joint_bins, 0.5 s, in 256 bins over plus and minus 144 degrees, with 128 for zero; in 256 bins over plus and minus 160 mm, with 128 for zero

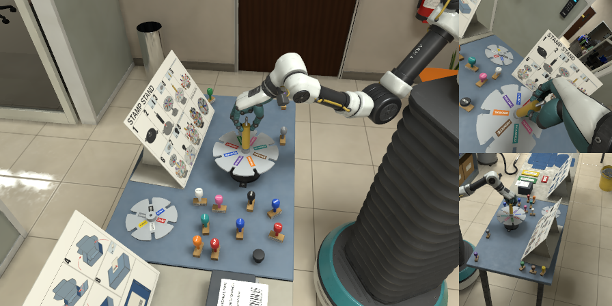R joints 28 -3 91 -17 -82 21, 576 -253 203, 4 0 -100, 92 -40 3, 17, tips 16 32 123, 23 64 125, 6 65 124, -10 43 56, -22 42 51. Torso joints 445. Base. Camera 855 491 888, -20 -68 -71, -95 30 -1

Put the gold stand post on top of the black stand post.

139 123 104 106 114 175 6 128 128 128 128 127 128 128 128 128 128 128 128 128 128 128 128 128 128 128
